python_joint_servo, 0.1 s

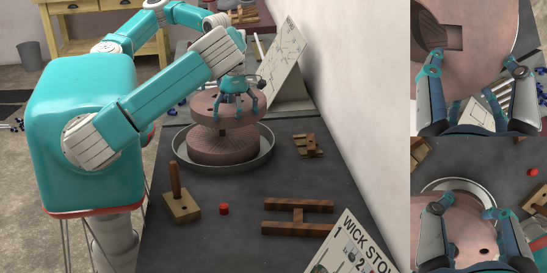R joints 121 14 -95 75 -56 76 74, 407 81 192, -2 -3 -100, -100 -4 2, 106, tips 0 -62 125, 16 0 120, 0 58 127, -76 0 121. L joints 90 78 -75 120 -77 89 -117, 399 294 190, 1 3 -100, -100 -4 -1, 108, tips 0 62 125, 75 0 121, 0 -59 126, -16 0 120. Torso joints 398. Base. Camera 193 -1137 785, 9 88 -47, 99 -14 -8
right.servo_j([2.108, 0.245, -1.666, 1.301, -0.980, 1.329, 1.296])
right.gripper.move(0.106)
right.move_thumb(0.000, -0.062, 0.125)
right.move_index(0.016, 0.000, 0.120)
right.move_middle(0.000, 0.058, 0.127)
right.move_ring(-0.076, 0.000, 0.121)
left.servo_j([1.578, 1.365, -1.308, 2.089, -1.342, 1.549, -2.040])
left.gripper.move(0.108)
left.move_thumb(0.000, 0.062, 0.125)
left.move_index(0.075, 0.000, 0.121)
left.move_middle(0.000, -0.059, 0.126)
left.move_ring(-0.016, 0.000, 0.120)
torso.move(0.398)
base.move(0.000, 0.000, 0.000)

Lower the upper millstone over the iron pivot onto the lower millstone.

right.servo_j([2.122, 0.194, -1.654, 1.304, -0.982, 1.288, 1.350])
right.gripper.move(0.091)
right.move_thumb(0.000, -0.035, 0.127)
right.move_index(-0.007, 0.000, 0.104)
right.move_middle(0.000, 0.024, 0.125)
right.move_ring(-0.020, 0.000, 0.124)
left.servo_j([1.536, 1.461, -1.285, 2.171, -1.322, 1.503, -2.060])
left.gripper.move(0.093)
left.move_thumb(0.000, 0.036, 0.127)
left.move_index(0.019, 0.000, 0.123)
left.move_middle(0.000, -0.026, 0.125)
left.move_ring(0.008, 0.000, 0.103)
torso.move(0.399)
